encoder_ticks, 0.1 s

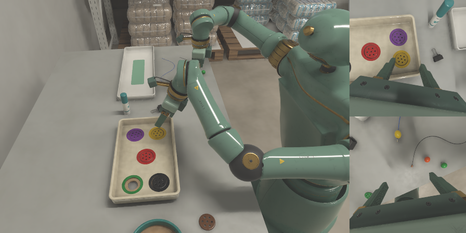R joints 133 69 -92 120 -119 128 -153, 466 -316 96, 0 0 -100, -34 -94 0, 110. L joints 103 -5 -61 73 94 -121 84, 644 -86 82, 40 -16 -90, -40 -92 -2, 64. Torso joints 127. Camera 673 515 656, -9 -72 -69, -99 14 -2
3561,2829,1002,3411,696,3508,304,110,3216,1992,1356,2880,3123,666,3007,64,127

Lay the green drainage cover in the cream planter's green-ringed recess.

3561,2829,1002,3411,695,3507,305,110,3239,2010,1311,2983,3273,582,3171,64,127
